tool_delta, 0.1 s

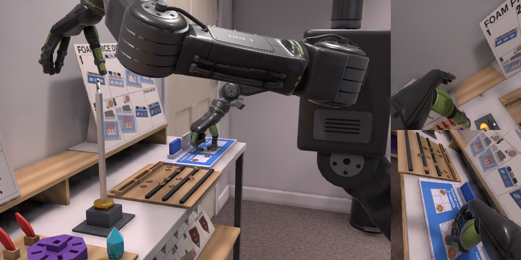R 30 382 1341, 1 100 1, -90 1 -43, 7, tips 17 29 107, 19 57 108, 6 45 64, -10 42 58, -22 41 52. L -252 70 891, 0 100 0, 95 0 -31, 96, tips 15 12 123, 21 -106 124, 4 -106 125, -13 -107 122, -28 -104 102. Base. Camera 395, 0 22 97, 100 -1 0

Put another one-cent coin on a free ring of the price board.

R501501500500500499493t500502499i500496498m500500500r500500500l501500500 L500500500 B500500500
